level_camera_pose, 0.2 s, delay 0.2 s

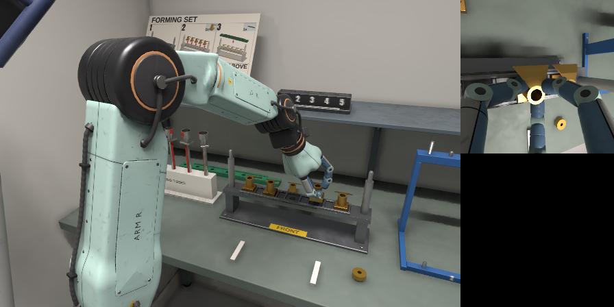R 212 424 688, 50 85 18, 58 -17 -79, 17, tips 0 -19 146, 11 7 146, -15 9 144. Base. Camera 558, -1 42 91, 100 3 0
R553606422550585518558483421017t500500500i500500500m500500500 B500500500

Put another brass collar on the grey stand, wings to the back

R553609422548586518558483421002t500510496i495493496m506493496
